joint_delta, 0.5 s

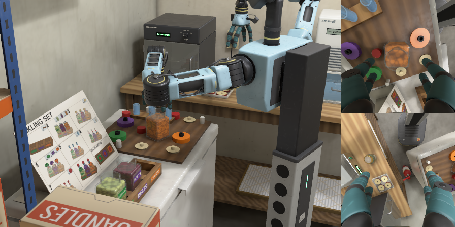R joints -8 133 37 119 -41 88 136, 348 -220 358, 0 0 -100, 0 100 0, 112, tips 19 -66 131, 19 66 131, -19 66 131, -19 -66 131. L joints 73 66 -68 118 -93 99 -130, 417 262 169, -1 1 -100, -100 1 1, 96, tips 19 56 131, 19 -56 131, -19 -56 131, -19 56 131. Torso joints 735. Base. Camera -855 1550 905, 62 -67 -40, -73 -68 0

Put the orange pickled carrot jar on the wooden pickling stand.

R499500500500500500500500 L491489493496485485503501t500500501i500499500m500500500r500500500 B500500500
